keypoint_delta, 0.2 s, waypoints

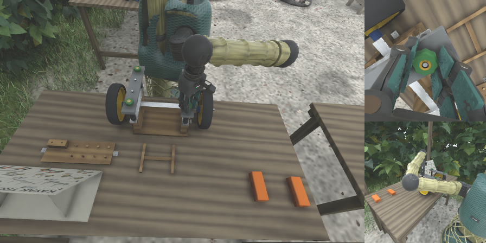R 62 511 442, 0 100 0, -76 0 -65, 29. Base. Camera 768, 6 82 57, 100 -8 0

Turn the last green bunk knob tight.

R500501501498501482502501512 B500500500
